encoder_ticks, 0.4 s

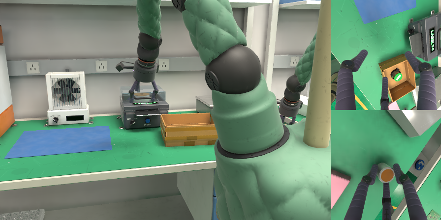R joints 21 49 -1 103 74 -15 5, 604 -366 32, 40 -13 -91, 86 -28 42, 39. L joints 11 16 12 111 -60 22 -42, 556 313 217, 40 10 -91, 90 15 41, 86. Torso joints 270. Camera -550 461 463, 94 -21 -26, -22 -98 0
2292,2607,2039,3215,2887,1872,2103,39,2168,2234,2180,3307,1361,2300,1573,86,270

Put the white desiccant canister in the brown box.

2282,2591,2022,3236,2943,1877,2039,28,2168,2233,2180,3308,1360,2300,1574,86,270
